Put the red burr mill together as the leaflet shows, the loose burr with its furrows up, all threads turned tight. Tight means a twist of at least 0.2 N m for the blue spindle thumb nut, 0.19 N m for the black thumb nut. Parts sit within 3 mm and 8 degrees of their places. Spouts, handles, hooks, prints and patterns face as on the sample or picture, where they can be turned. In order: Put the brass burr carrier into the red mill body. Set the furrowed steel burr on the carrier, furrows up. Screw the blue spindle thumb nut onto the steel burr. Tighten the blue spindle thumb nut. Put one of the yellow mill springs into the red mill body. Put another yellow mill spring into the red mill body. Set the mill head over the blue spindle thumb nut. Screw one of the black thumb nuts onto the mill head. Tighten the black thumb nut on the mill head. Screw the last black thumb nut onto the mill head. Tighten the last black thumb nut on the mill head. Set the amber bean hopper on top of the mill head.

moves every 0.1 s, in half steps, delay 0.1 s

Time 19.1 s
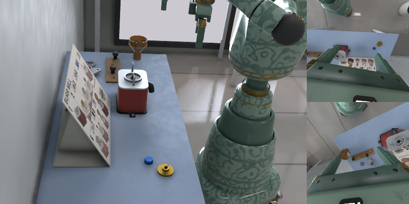C533 R524643660500600500491500400110e558582724 L549633555499600500491500400110e604603515

hold
B501500501
B504501505
R500500500 L500500500 B508502511
B512503517
B515504521
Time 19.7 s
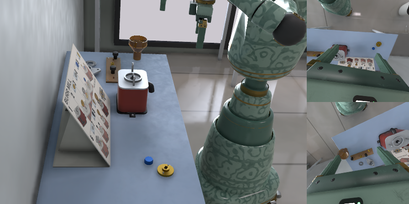C533 R521643656500600500494500400110e553582721 L549633552499600500493500400110e605603514

B518505526
B521506530
B524507533
B526508536
B527508539
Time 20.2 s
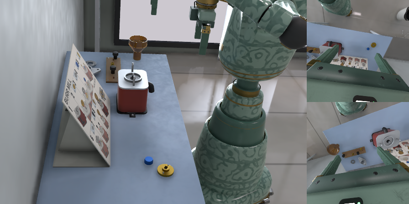C533 R511643642500600500503500400110e538582712 L548633542499600500503500400110e608603510

B528508540
B529508540
B529508540
B528508540
B527508538
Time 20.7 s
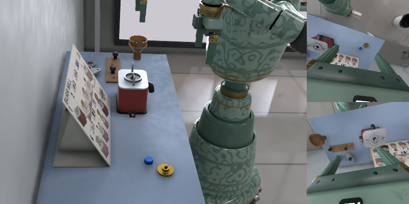C533 R497643618501600500520500402110e511582689 L550633525499600500519500402110e615603502

B525508535
B523507532
B520506529
B517504525
B514503520
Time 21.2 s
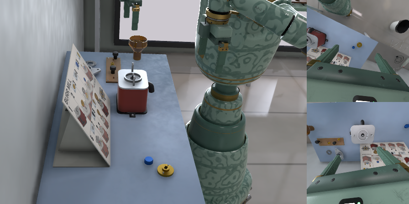C533 R491643601501600500530500405110e498582674 L553633513499600500530500404110e620603498

B511503514
B507502509
hold
hold
hold
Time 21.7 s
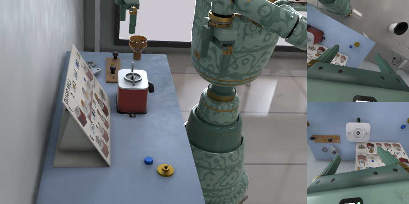C533 R489643594500600500534500406110e492582666 L555633510499600500533500406110e622603497

R495508511500502500463 L497512498500498500460
R486522522500504500500 L490532494500498500460
R474540543500508500500 L482560491500494500460
R464554562500512500500 L477582488500492500466
R458564575500514500500 L472598485500492500500
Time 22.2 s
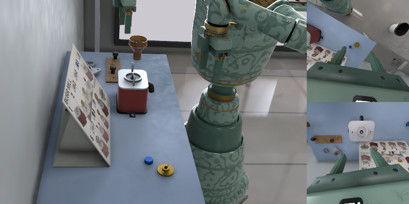C533 R485649601500600500530500404073e490585671 L552642508500600500536500407053e622604497

R457570577500514500500 L470604484499490502500
R455570578500514500500 L468606483499490502500
R456570579500514500500 L468606483499490502500
R456570579500516500500 L468608483499490502500
R457568577500516500500e500522535 L470606484499490502500e453518492
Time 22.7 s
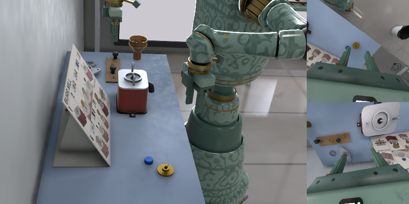C533 R474667622501600500517500401073e486595689 L544669504500600500544500410043e616604496

R455568578502514501500e502540558 L470606484499490502500e450530493
R455568578499514502500e503552560 L470608484499490502500e444530496
R456570579500516500500 L467606482499490502500
R455570578500516500500 L467606485499490502500
R456570576500514500500 L470604484499490502500
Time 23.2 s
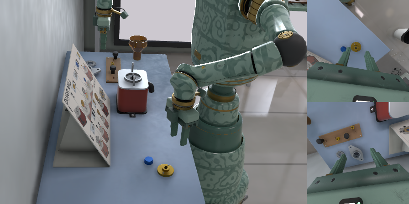C533 R461688644501600500502500400073e487607707 L534701499501600500553499415043e597611495

R457570577501514503500 L472594485499492502500
R456568579501514503500 L478570489501494503500
R456568579500514500500 L485544493501494503500
R456568579500516500500 L493520496
R460568574500514500500
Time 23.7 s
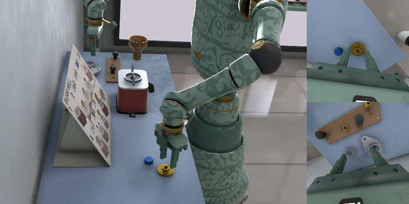C533 R451705663501600500490500401073e490615713 L529717497500600500558500418043e587617497

R468564556499510502500
R479558534501506503500
R491542515
R498526503500502500500
R500512500 L502500501
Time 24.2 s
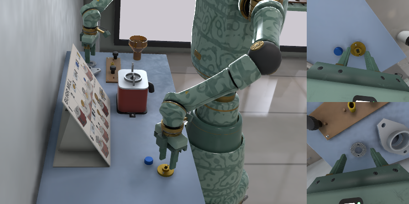C533 R445720674500600500483500401073e491625714 L529717497500600500558500418043e587618497

hold
hold
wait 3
R501498498
hold
hold
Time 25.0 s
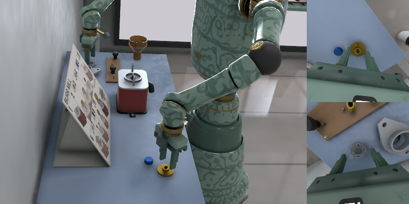C533 R445721674500600500483500402073e491626713 L529717497500600500558500418043e587618497

R500498500
hold
L500500500
L498508496
L494516494499500497500
L494520494
L497520498
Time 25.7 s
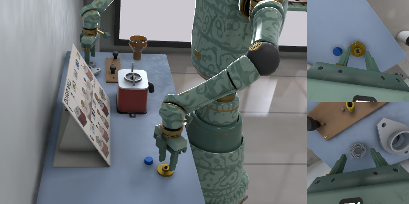C533 R445720673500600500483500402073e491626713 L528719496500600500558500418043e585619497

L500514500
L500506500
hold
hold
L503500499500500500460
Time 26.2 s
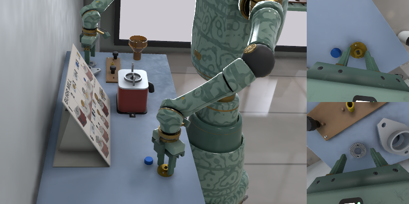C533 R445720673500600500483500402073e491626713 L528722496501600500558499418043e583621498

L503500499500500500460
L500498500500500500462
L500498500
L500496500
L502486501
L500474504
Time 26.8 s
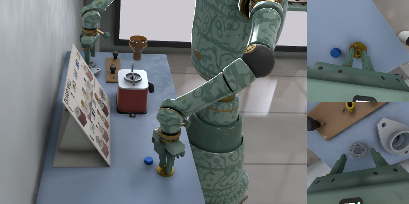C533 R445720673500600500483500402073e491626713 L528722495501600500558499418023e583621498

L494456517500498500500
L486444534500496500500
L480444560500490500500e491468499
L472450584500488500500e476472504
L466452594500486500500e468474506
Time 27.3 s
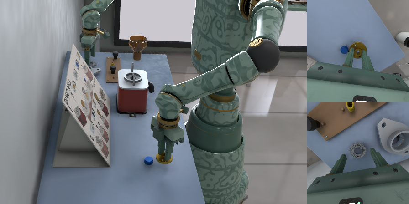C533 R445720673500600500483500402073e491626713 L526711502501600500561499420023e585615497

L467454592502486501500e461476509
L470454592502486501500
L469454593500486500500
L469454593500486500500
L468454595500488500500
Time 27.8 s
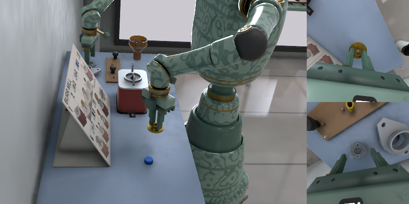C533 R445720673500600500483500402073e491626713 L518700527500600499570499429023e574609500

L469454593502488501500
L469454593503486499500
L469454593503486499500
L467454592500486500500
L467454592500486500500
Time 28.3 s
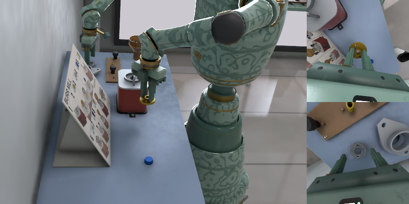C533 R445720673500600500483500402073e491626713 L510688552501600500578499438023e559602509

L469456593500486500500
L469466596500486500500
L466476597502486501500
L465488598502486501500
L468498595499486502500
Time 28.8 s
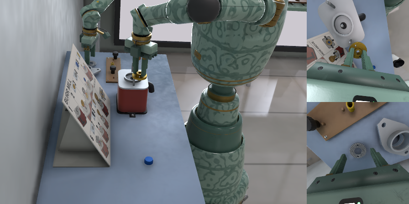C533 R445720673500600500483500402073e491626713 L501679577501600500586499449023e543595526

L475512579499490502500
L484524553502492501500
L493524526
L499516506
L501506498
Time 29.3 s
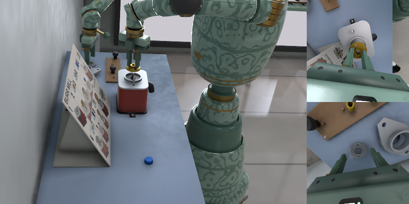C533 R445720674500600500483500402073e491626713 L496682595501600500590499457023e533597541

hold
L500498500
hold
hold
L503502499
L504508500
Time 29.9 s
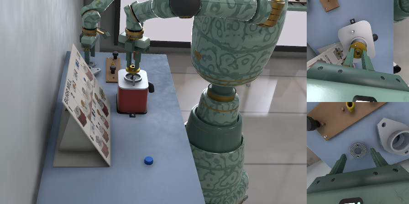C533 R445720673500600500483500402073e491626713 L496684594501600501590500456023e533598541

L504510500
L503510499
L503508499
L502510501
L502510501
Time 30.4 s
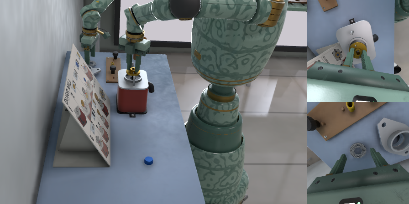C533 R445720673500600500483500402073e491626713 L496687594501600501590500456023e533600541

L502510501
L501508498
L499504497
L499502497
L500500500
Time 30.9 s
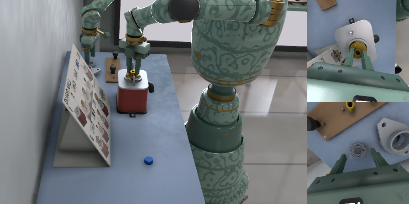C533 R445720673500600500483500402073e491626713 L496689594501600501590499456023e533601541

L502504501
L502506501
L502510501
L502510501
L502508501
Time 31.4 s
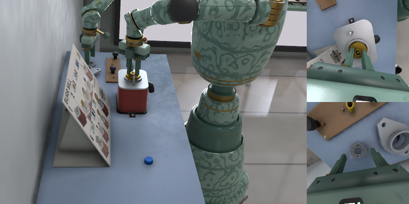C533 R445720673500600500483500402073e491626713 L496691594501600500590500457023e532603541

L500506500
hold
hold
L500498500
hold
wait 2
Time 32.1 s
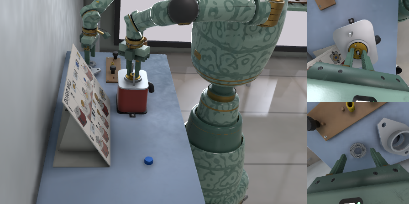C533 R445720673500600500483500402073e491626713 L496692594501600501590500456023e532604541

hold
R500508500 L500500500500500500510
R499518497
R499522497
R501522498 L503496499
R502514501 L501480498
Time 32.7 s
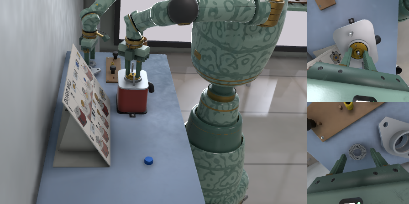C533 R445724673500600500482500402073e491628711 L496692594501600501590499456033e532604541

R502506501502498501460 L500464496
R500500500502500501460 L504450482499500502500
R501500498500500500460 L510448461499500502516
R502500501500500500490 L517462431
R502498501500500500490 L523484406
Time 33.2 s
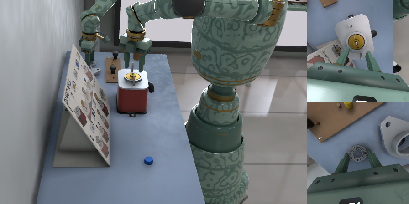C533 R445726673500600500483500401053e491629710 L497682589500600500590501456049e535597537

R502488501500500500490 L524506395
R502474497 L523522397
R508450486499506502500 L523536401498498499500
R518434474500512500500 L524546404
R536432452500520500500 L524550404
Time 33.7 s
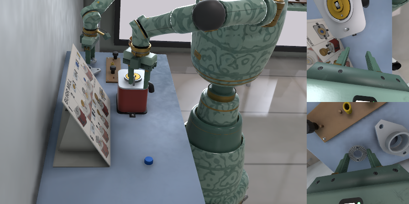C533 R447717670500600500479500402053e491623713 L503688559500600500590500457049e551600516

R550438430500528500500 L524552404
R557444418500532500500 L523552406
R558446416501534498500 L521550408
R558448416499534497500 L521550408
R558448416498534499500 L523552406
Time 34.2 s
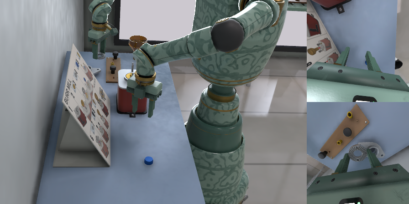C533 R459703652500600501455501411053e489617711 L507700537500600500590500457049e561608507

R558448416500534500500 L523552406
R558448416500534500500 L523550406
R558450416500534500500 L522548410
R558450416498534499500 L520544418
R560450417498534499500 L515532441
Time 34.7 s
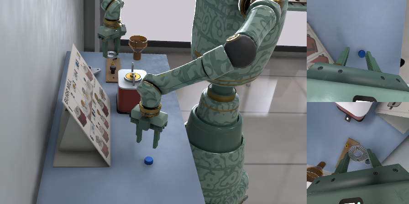C533 R474690630500600501430500429053e486613699 L513714512500600500590500457049e571617502

R558450416500536500500 L509520463
R561460413500536500500 L503508483
R562476411498536499500 L501502494498498499500
R563496409498536499500
R559512414500536500500
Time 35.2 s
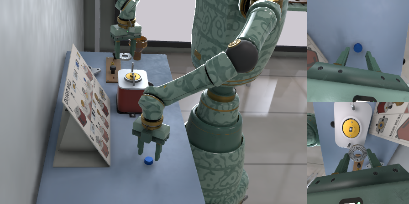C533 R489681606500600501411501455053e485610679 L514718505501600500591499458049e572620502

R545528438500526500500
R525538466497514501500
R509532489497506501500
R503520499
R500508500
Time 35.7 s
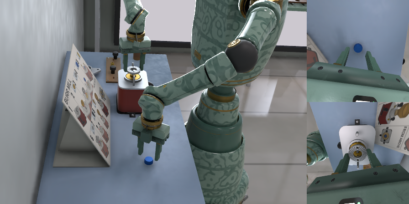C533 R497688595500600500404500471053e489617665 L514718505501600500591499458049e572620502

hold
hold
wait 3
R502498504
hold
hold
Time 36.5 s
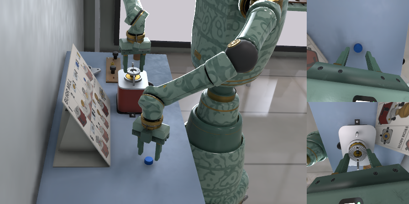C533 R497689595500600500404500471053e489618665 L514718505501600500591499458049e572620502

hold
R500500500
R500504500500498500500
R500508500
R503508499
R503508499
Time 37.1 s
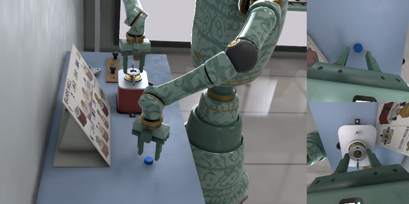C533 R497690595500600500405501470053e489618665 L514718505501600500591499458049e572620502

R500506500
R497504505
R499502506
R500504504
R503506499
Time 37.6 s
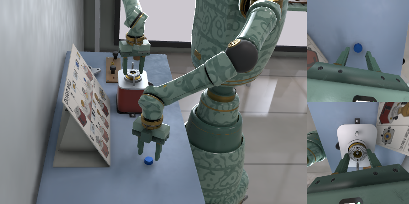C533 R497692595500600500405500470053e489619665 L514718505501600500591499458049e572620502

R503510499
R502514501
R500498500
hold
hold
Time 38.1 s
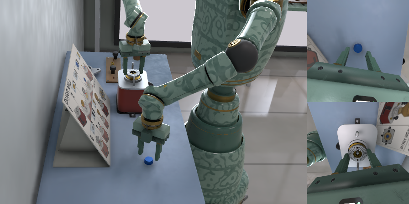C533 R497691595500600500405500470053e489619665 L514718505501600500591499458049e572620502

hold
hold
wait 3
R499498502
hold
R500500500
